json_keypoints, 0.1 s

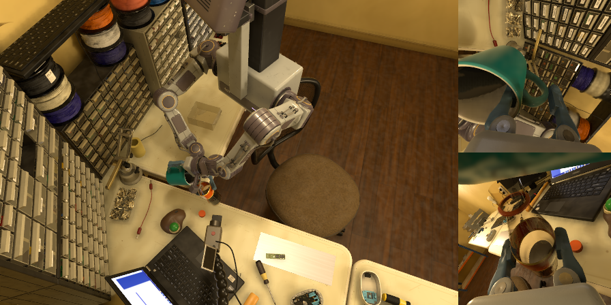R 390 86 140, 50 84 -21, 74 -54 -40, 58. L 445 0 291, 47 -76 -45, 24 -38 90, 41. Base. Camera 683 548 1282, -36 -39 -85, -70 71 -2
{"right": {"points": [329.5, -14.7, 165.5, 361.1, 107.0, 155.8, 418.8, 64.6, 124.9]}, "left": {"points": [388.4, 91.4, 344.5, 452.2, -11.4, 318.4, 437.8, 11.6, 263.8]}, "base": [0.0, 0.0, 0.000]}

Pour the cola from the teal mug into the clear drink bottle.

{"right": {"points": [329.7, -14.7, 165.7, 363.4, 105.5, 155.0, 417.0, 66.2, 126.4]}, "left": {"points": [385.2, 97.7, 341.8, 448.7, -4.7, 318.1, 437.8, 12.6, 270.6]}}
